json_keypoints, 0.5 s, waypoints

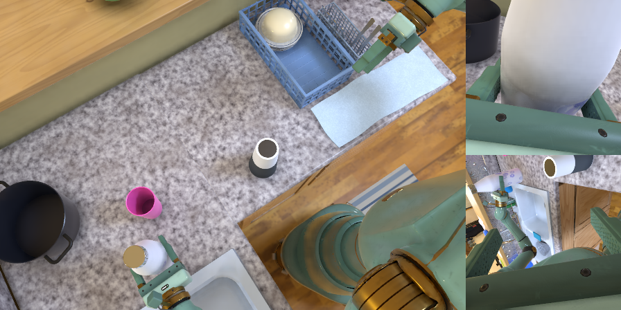R 418 -44 393, -8 77 -64, 10 -63 -77, 110. L 361 590 194, 97 4 -24, 4 -100 1, 79. Camera 224 428 1110, 24 -15 -96, -54 -84 0
{"right": {"points": [427.4, -136.2, 469.2, 411.3, -3.2, 443.2, 424.3, -84.8, 342.8]}, "left": {"points": [244.5, 585.1, 221.8, 363.2, 540.5, 194.1, 358.9, 639.3, 193.1]}}

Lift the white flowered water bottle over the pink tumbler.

{"right": {"points": [426.5, -138.1, 469.1, 433.0, -14.8, 429.2, 402.1, -75.9, 357.8]}, "left": {"points": [250.5, 560.4, 229.7, 363.6, 507.5, 201.9, 370.0, 595.9, 201.0]}}
